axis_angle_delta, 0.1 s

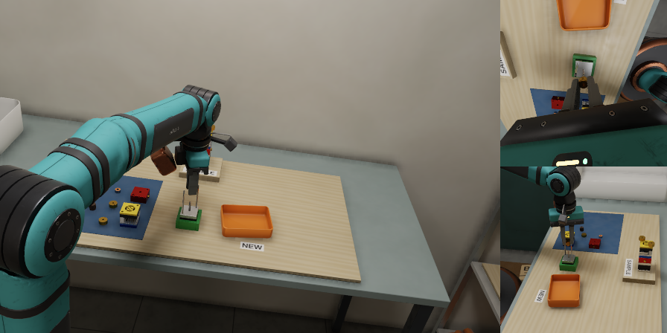R 620 -37 946, 0 0 -100, -84 -54 0, 15. Camera -322 -348 1652, 83 15 -53, 26 -96 13

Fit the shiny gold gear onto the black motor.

position: 0.0 0.0 -1.6; rotation: 0.21 -0.39 0.90 0.1; gripper: 0.0
